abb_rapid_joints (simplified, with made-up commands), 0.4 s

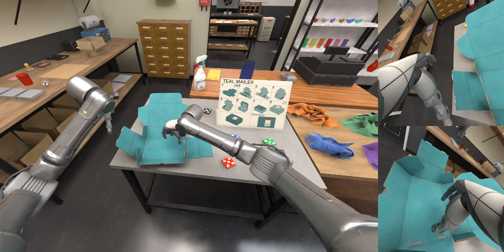R joints 56 13 -55 78 54 -58 -2, 675 126 64, 1 2 -100, 41 91 3, 49, tips 11 5 134, 16 95 135, 7 47 81, -11 43 71. L joints 32 43 -13 110 31 -106 54, 643 394 201, -11 -8 -99, -88 -45 14, 104, tips 6 33 122, 25 -139 115, 6 -138 118, -11 -139 113. Torso joints 809. Base. Head 3 42. Camera 140 7 663, 73 4 -68, 5 -100 0
T_ROB_R: MoveAbsJ [55.6,13.0,-55.3,78.1,54.3,-58.1,-2.4], v10, fine, tool0;
T_ROB_R: g_MoveTo 49.5;
T_ROB_R: Set_thumb [11.1,5.1,133.9];
T_ROB_R: Set_index [16.4,94.7,134.8];
T_ROB_R: Set_middle [6.9,46.9,80.6];
T_ROB_R: Set_ring [-10.8,43.4,71.1];
T_ROB_L: MoveAbsJ [32.0,43.3,-13.0,110.1,31.3,-106.4,54.3], v10, fine, tool0;
T_ROB_L: g_MoveTo 103.7;
T_ROB_L: Set_thumb [6.2,32.5,121.6];
T_ROB_L: Set_index [25.0,-139.2,114.7];
T_ROB_L: Set_middle [6.4,-137.6,117.8];
T_ROB_L: Set_ring [-11.5,-138.7,112.9];
Set_torso [808.6];
Set_base [0.0,0.0,0.0];
Set_head [2.9,42.4];

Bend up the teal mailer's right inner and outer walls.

T_ROB_R: MoveAbsJ [55.0,16.2,-52.7,87.1,46.0,-66.1,14.7], v150, fine, tool0;
T_ROB_R: g_MoveTo 26.0;
T_ROB_R: Set_thumb [14.7,22.4,122.0];
T_ROB_R: Set_index [16.9,77.4,123.4];
T_ROB_R: Set_middle [6.9,46.9,80.7];
T_ROB_R: Set_ring [-10.8,43.4,71.2];
T_ROB_L: MoveAbsJ [28.6,40.8,-14.8,113.4,37.6,-92.4,42.2], v200, fine, tool0;
T_ROB_L: Set_thumb [7.5,18.1,128.0];
T_ROB_L: Set_index [25.0,-122.0,129.5];
T_ROB_L: Set_middle [6.3,-119.7,131.3];
T_ROB_L: Set_ring [-11.4,-120.7,127.2];
Set_base [0.0,0.1,0.0];
